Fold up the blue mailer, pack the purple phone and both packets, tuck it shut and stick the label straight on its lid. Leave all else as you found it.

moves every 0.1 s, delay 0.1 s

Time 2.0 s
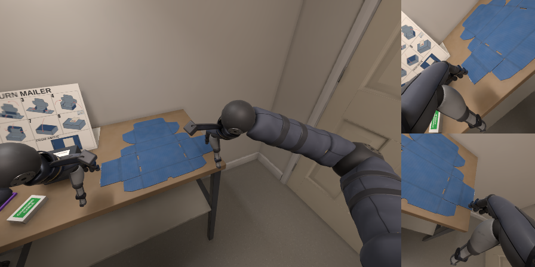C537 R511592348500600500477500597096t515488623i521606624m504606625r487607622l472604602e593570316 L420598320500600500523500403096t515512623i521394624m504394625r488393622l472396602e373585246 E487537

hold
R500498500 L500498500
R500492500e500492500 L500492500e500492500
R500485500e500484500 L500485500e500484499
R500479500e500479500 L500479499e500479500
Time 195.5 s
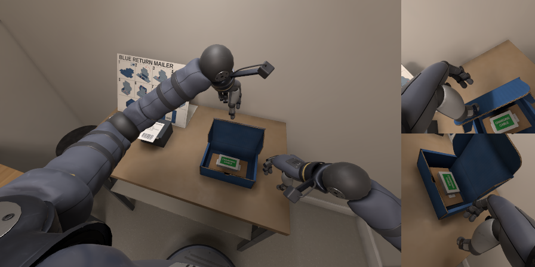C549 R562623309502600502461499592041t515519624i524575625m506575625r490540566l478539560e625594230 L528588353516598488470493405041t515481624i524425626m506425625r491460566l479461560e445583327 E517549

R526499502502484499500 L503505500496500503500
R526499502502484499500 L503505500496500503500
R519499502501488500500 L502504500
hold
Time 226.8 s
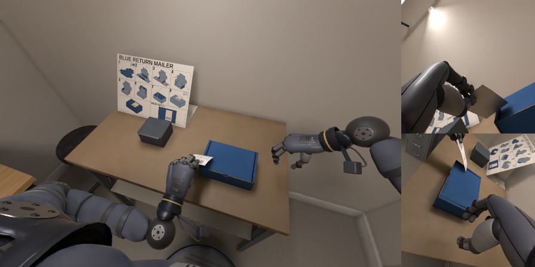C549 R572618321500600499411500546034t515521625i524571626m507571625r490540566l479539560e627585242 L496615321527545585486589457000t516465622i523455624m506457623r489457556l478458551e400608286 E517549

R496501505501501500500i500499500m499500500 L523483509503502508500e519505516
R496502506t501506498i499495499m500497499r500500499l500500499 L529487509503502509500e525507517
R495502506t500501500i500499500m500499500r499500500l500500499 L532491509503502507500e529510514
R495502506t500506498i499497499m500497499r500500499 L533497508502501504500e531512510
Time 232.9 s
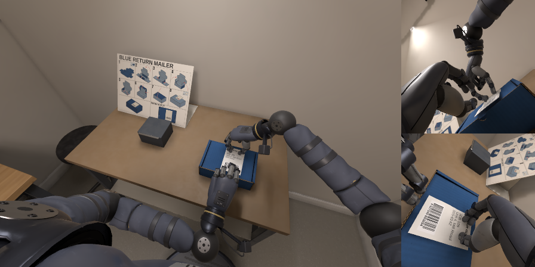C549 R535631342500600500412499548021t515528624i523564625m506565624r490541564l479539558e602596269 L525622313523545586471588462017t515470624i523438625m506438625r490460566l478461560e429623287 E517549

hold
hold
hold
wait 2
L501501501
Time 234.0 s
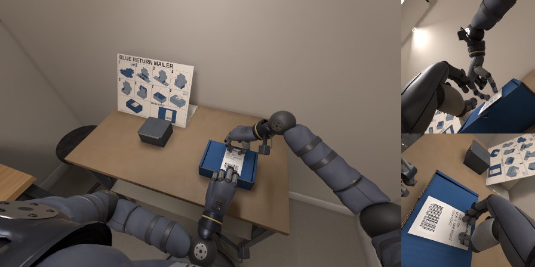C549 R535631342499600501412499548021t515528624i523564625m506565624r490541564l479539558e602596269 L524622311523545586471588462016t515469624i523438625m506438625r490460566l478461560e428623286 E517549

R495491488t500498501i501502500m500501500r500500502l500500501 L449490501e451477503
R492496479m500501500 L450490510e451469507
R496508484 L452490514e451464505
R499515495 L456491514e455463502
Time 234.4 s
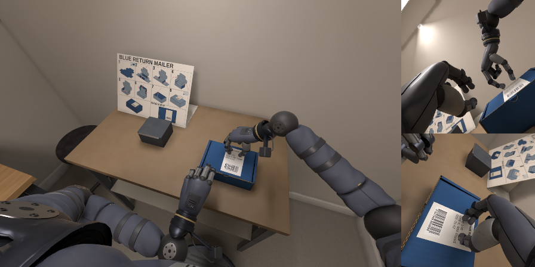C549 R534629337500600500412500548026t515526624i524567625m506567625r491541566l479539559e605596267 L504618311523545586471588462016t515469624i523438625m506438625r490460566l478461560e408613287 E517549

R500511500 L473495509
R500505500 L491499503
R501498500
R500491498t499502500
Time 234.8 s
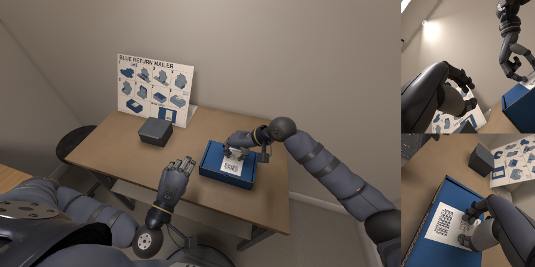C549 R533631336500600500412500548027t515525625i524567625m506567625r491541566l479539559e605597266 L491615315524545586471588462016t515469624i523438625m506438625r490460566l478461560e396603287 E517549

R496491489
R493497479
R495508484
R498515494t500499500 L500500500
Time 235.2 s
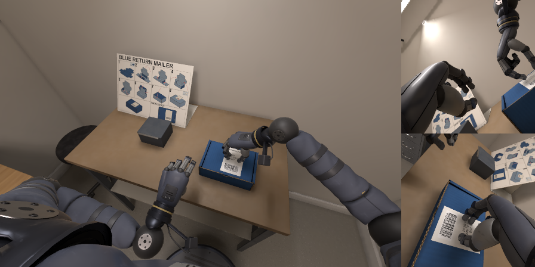C549 R532629331500600500412500548025t515527625i524567625m506567625r491541566l479539559e606597264 L491615315523545586471588462016t515469624i523438625m506438625r490460566l478461560e396603287 E517549

R500511500
hold
R501498500
R500491498
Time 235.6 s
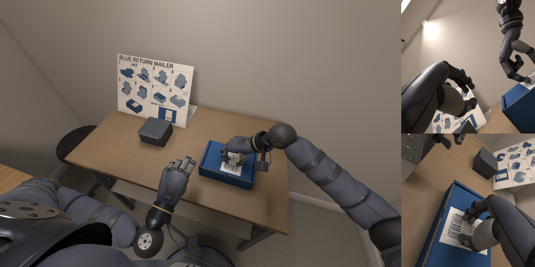C549 R531632330500600500412500548026t515526624i524567625m506567625r491541566l479539559e606599263 L491616315523545586471588462016t515469624i523438625m506438625r490460566l478461560e396603287 E517549

R496490489
R493497479e507500492
R494508483
R498515494
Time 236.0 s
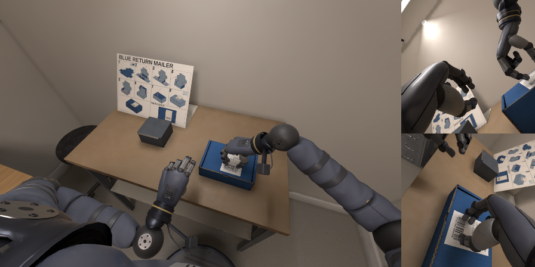C549 R530629325500600500412500548026t515526625i524567625m506567625r491541566l479539559e607598262 L491615315523545586471588462016t515469624i523438625m506438625r490460566l478461560e395603287 E517549

R500511500
R501506500t500501500
hold
hold
R501495500t500492500i500509500m500510501 Lt500509500i500490500m500490500
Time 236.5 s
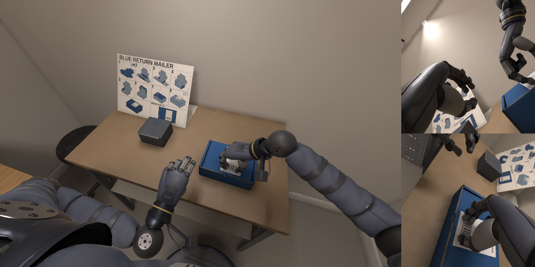C549 R529632324500600500412500548027t515525625i524567625m506567625r491541566l479539559e608599261 L491616315523545586471588462016t515469624i523438625m506438625r490460566l478461560e396603287 E517549

R504484500t500485499i500516499m500517500 Lt500518500i500482500m500482500
R517475497t500488500i500512500m500513500
R532473493t500494500i500505500m500505500
R543480490m500499500 Lt500503500
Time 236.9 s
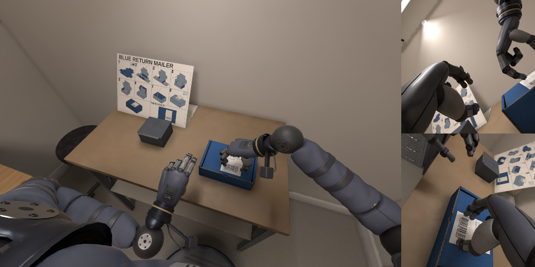C549 R533626322500600500412500548052t515514624i524580625m506581625r491541566l479539559e610596260 L491616315523545586471588462046t515484624i523422625m506422625r490460566l478461560e396603287 E517549

R549489490
R550493490t500501500
R549494490
R549494490
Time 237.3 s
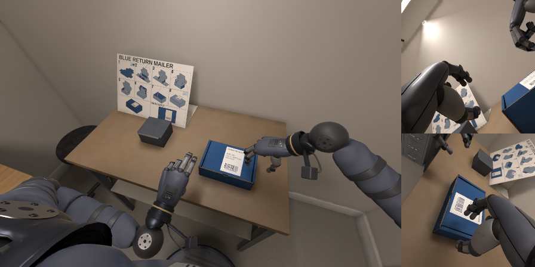C549 R553619318500600500412500548053t515513625i524581625m506581625r491541566l479539559e622590248 L491615315523545586471588462052t515487624i523420625m506420625r490460566l478461560e395603287 E517549

R546494491
R528496494
R509499498
hold
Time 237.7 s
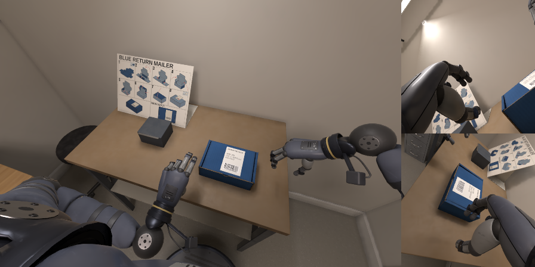C549 R571617315500600500412499548052t515513625i524581625m506581625r491541566l479539559e629584237 L491615315523545586471588462052t515487624i523420625m506420625r490460566l478461560e395603287 E517549

hold
hold
hold
L501500499
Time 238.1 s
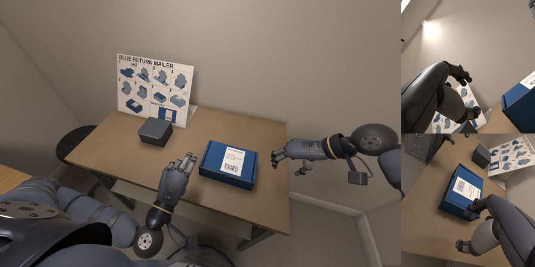C549 R571617315500600500412500548052t515513625i524581625m506581625r491541566l479539559e629584237 L491616315523545586471588462052t515487624i523420625m506420625r490460566l478461560e396603287 E517549

L500500499
hold
hold
hold
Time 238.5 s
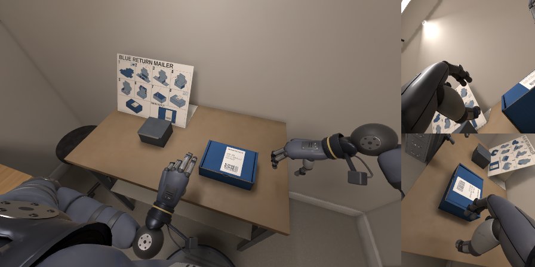C549 R571617315500600500412500548052t515513625i524581625m506581625r491541566l479539559e629584237 L491616315523545586471588462052t515487624i523420625m506420625r490460566l478461560e396603287 E517549

hold
hold
hold
hold
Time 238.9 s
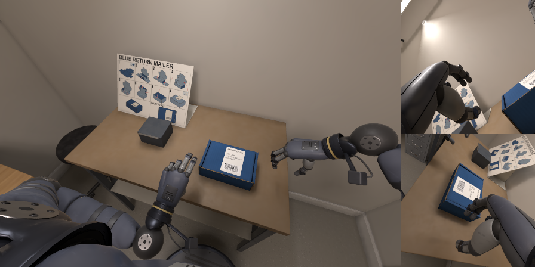C549 R571617315500600500412500548052t515513625i524581625m506581625r491541566l479539559e629584237 L491616315523545586471588462052t515487624i523420625m506420625r490460566l478461560e395603287 E517549

hold
hold
hold
hold
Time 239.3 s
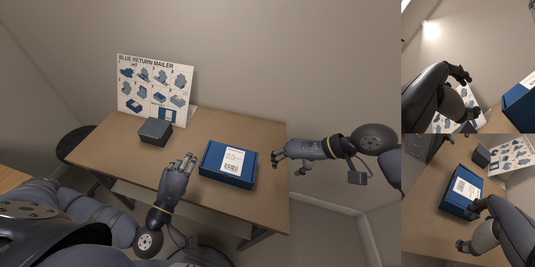C549 R571617315500600500412500548052t515513625i524581625m506581625r491541566l479539559e629584237 L491616315523545586471588462052t515487624i523420625m506420625r490460566l478461560e395603287 E517549

done
